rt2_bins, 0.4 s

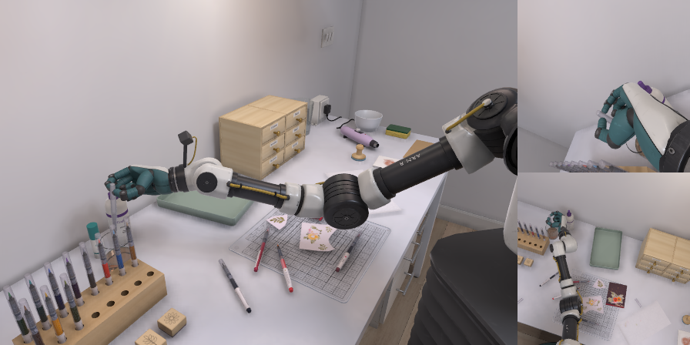R 772 -396 219, 81 56 -13, 57 -82 -1, 4, tips 17 30 106, 19 54 107, 6 44 67, -10 42 60, -21 40 54. Camera 582 357 648, -17 -87 -47, -98 19 0

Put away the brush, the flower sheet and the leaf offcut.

0 125 127 87 128 128 128 251 128 128 128 128 128 128 128 128 128 128 128 128 128 128 128
